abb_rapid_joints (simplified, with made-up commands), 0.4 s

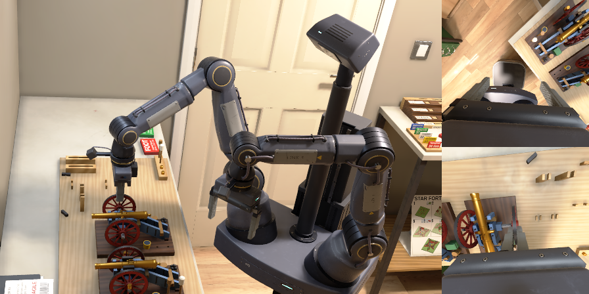R joints 44 6 11 102 -20 63 20, 336 -459 119, -1 0 -100, -71 -71 0, 6. L joints -49 31 0 78 -13 86 51, 372 -65 251, 0 0 -100, 0 -100 0, 110. Torso joints 477. Base. Camera 1512 482 1208, -76 -41 -50, -54 83 14
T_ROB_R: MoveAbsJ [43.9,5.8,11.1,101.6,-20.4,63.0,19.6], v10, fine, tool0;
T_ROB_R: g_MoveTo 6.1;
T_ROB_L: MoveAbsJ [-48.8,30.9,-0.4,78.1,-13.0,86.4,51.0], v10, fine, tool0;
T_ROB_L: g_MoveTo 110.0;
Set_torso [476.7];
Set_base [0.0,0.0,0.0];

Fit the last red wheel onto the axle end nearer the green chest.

T_ROB_R: MoveAbsJ [41.7,6.8,12.2,101.4,-21.3,63.4,23.3], v50, fine, tool0;
T_ROB_R: g_MoveTo 0.0;
